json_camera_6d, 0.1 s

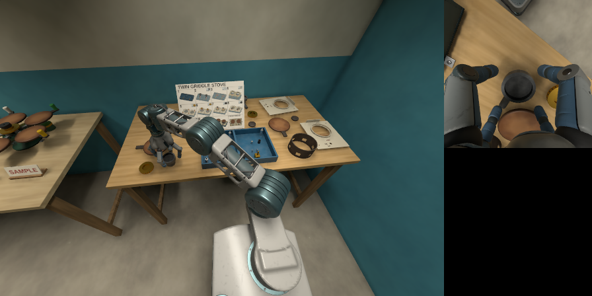R -289 37 814, 0 66 75, -100 -5 4, 103, tips 0 -61 158, 61 0 158, 0 61 158, -61 0 158. Base. Head 0 49. Camera 713, 0 -65 -76
{"arm": {"position": [-0.289, 0.037, 0.814], "rotation": [-0.058, 0.753, -0.655, -0.998, -0.046, 0.036], "gripper": 0.103, "thumb": [0.000, -0.061, 0.158], "index": [0.061, 0.000, 0.158], "middle": [0.000, 0.061, 0.158], "ring": [-0.061, 0.000, 0.158]}, "base": [0.000, 0.000, 0.000], "head": [-0.008, 0.860]}

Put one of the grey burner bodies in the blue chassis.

{"arm": {"position": [-0.290, 0.040, 0.817], "rotation": [-0.058, 0.753, -0.656, -0.998, -0.046, 0.036], "gripper": 0.089, "thumb": [0.000, -0.049, 0.158], "index": [0.050, 0.000, 0.158], "middle": [0.000, 0.050, 0.158], "ring": [-0.050, 0.000, 0.158]}, "base": [0.000, 0.000, 0.000], "head": [-0.008, 0.860]}
